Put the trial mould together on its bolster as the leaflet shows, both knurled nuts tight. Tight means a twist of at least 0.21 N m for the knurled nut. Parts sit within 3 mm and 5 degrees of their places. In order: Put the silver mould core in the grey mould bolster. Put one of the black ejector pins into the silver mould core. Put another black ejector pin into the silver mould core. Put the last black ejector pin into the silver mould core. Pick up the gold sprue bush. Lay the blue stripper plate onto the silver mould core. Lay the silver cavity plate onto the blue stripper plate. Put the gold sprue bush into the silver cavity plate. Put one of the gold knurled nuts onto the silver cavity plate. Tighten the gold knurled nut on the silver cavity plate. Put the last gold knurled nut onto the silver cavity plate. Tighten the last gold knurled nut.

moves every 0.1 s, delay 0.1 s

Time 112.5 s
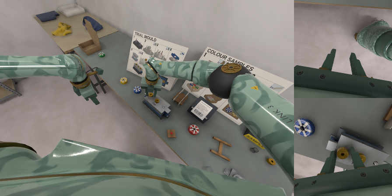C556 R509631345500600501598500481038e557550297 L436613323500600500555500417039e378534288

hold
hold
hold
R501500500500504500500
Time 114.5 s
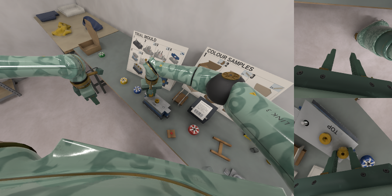C556 R509632345500600500401500511029e558557295 L436613323500600500555500417039e378534287

R500499498499555500500
R500499498500556500500
R500499498500556499500e500509497
R500499498499556500500
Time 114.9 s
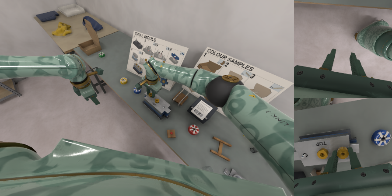C556 R509632345500600500441500581029e558560294 L436613323500600500555500417039e378534287

R500499498499556500500
R500499499499555500500
R499499499500555500500
R499499499500556500500
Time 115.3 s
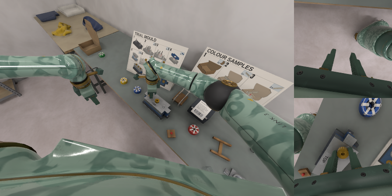C556 R509632345500600500521500598029e559563293 L436613323500600500556500417039e378534288

R499499499500556500500
R500499499500551500500
R500499500500532500500
hold
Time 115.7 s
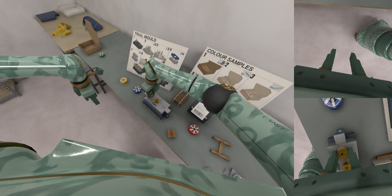C556 R509632345500600500578500562029e558566292 L436613323500600500555500417039e378534288

R500498500500502500500
hold
hold
R500498500500499500510
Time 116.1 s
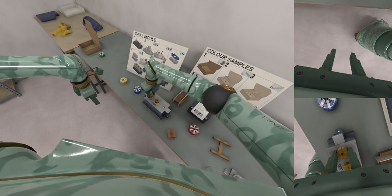C556 R509632345500600500579500561029e558566292 L436613323500600500555500417039e378534288

hold
R500499499500500500500
hold
R500500500500497500500
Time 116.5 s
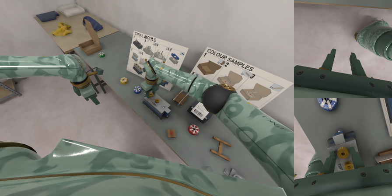C556 R509632345500600500579500561039e558566293 L436613323500600500555500417039e378534288

R500500500500477500500
R500500499500457501500
R501499499500448501500
R500499499500446500500
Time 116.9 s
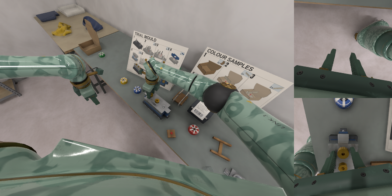C556 R509632345499600500537501593039e559564293 L436613323500600500555500417039e378534288

R500499500500446500500
R500500500500446500500
R500500499500446500500
R500499499500446501500
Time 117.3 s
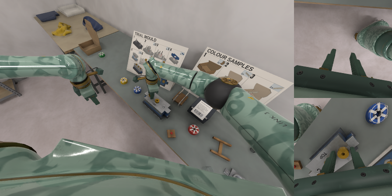C556 R509632345500600500458500591039e558560295 L436613323500600500555500417039e378534288

R500499499500446501500
R501499500500446500500
R500500500500446500500e498498500
R500500500500446500500
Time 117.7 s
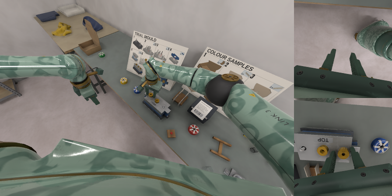C556 R509632345500600499405501532039e558558295 L436613323500600500556500417039e378534288

R500500499500446501500
R500499500500446501500
R501499500500446500500
R501499500500446500500
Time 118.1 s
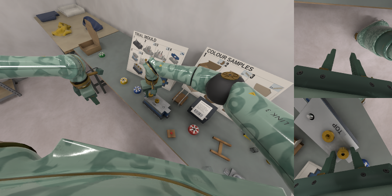C556 R509632345501600500412501453039e558556296 L436613323500600500556500417039e378534288

R500499500500446501500
R499500499500446501500
R500500499500446500500
R500499500500446500500
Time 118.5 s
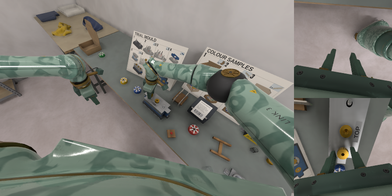C556 R509632345501600500474500404039e557554296 L436613323500600500555500417039e378534288

R500499500500446501500
R500499499500446501500
R501499499500446500500
R500500500500446500500
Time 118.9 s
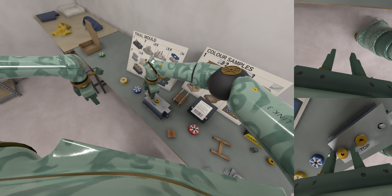C556 R509632345500600501552501415039e557552297 L436613323500600500555500417039e378534288

R499500500500446500500
R500500499500448500500
R501500499500461500500
R501500500500476500500
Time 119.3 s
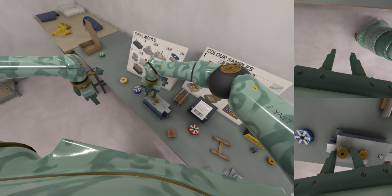C556 R509632345500600501596500470039e557550297 L436613323500600500555500417039e378534288

R501500500499488500500
hold
R500500499500500500500
R500500499501500500461
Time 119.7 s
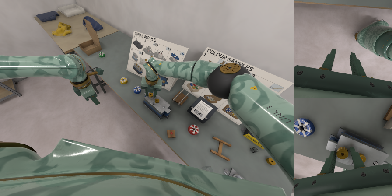C556 R509632345500600500598500481039e557551297 L436613323500600500555500417039e378534288

hold
hold
R501499500
R501499500500505500500
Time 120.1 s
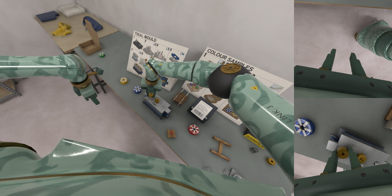C556 R509632345500600501598500481029e557551297 L436613323500600500555500417039e378534288

R501499500500524500500
R501499500500544500500e501506500
R501499500500554500500
R502499500500556500500
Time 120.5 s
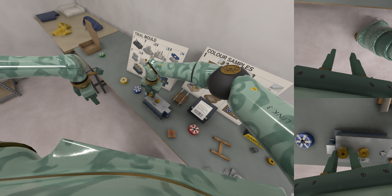C556 R509632345500600501574501433029e557552297 L436613323500600500555500417039e378534288

R502499500500556499500
R502499500500556499500
R502499499500556500500
R502499499500556500500
